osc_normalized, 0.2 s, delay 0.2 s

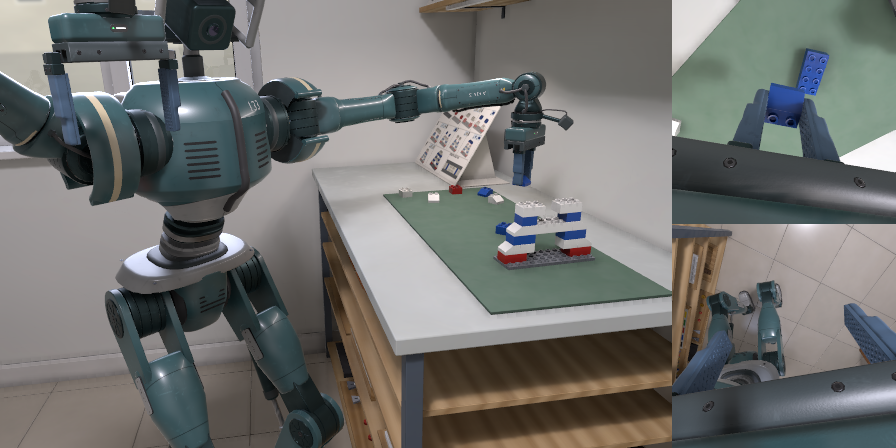R 315 -272 1194, 0 0 -100, 0 -100 0, 110. L 393 619 974, 0 -1 -100, 0 -100 1, 31. Base. Camera 920 -541 1266, -67 68 -31, 72 69 -4

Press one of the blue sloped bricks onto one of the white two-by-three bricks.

[0.000, 0.000, 0.000, 0.000, 0.000, 0.000, -1.00, 0.226, -0.160, 0.046, 0.012, 0.010, 0.360, 1.00, 0.000, 0.000, 0.000]
